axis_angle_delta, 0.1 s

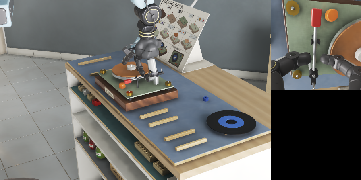R 656 -120 112, -4 14 -99, -25 96 14, 17, tips 0 -21 158, 30 123 158, 0 19 160, -30 124 158. Base. Camera 290 -1661 795, 19 89 -42, 97 -22 -4

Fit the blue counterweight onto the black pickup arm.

position: 0.0 0.0 0.8; gripper: 2.5; thumb: 0.0 -0.5 0.0; index: 0.0 0.1 -0.1; middle: 0.0 0.4 0.0; ring: 0.0 0.0 -0.1
base: 0.0 0.0 0.0
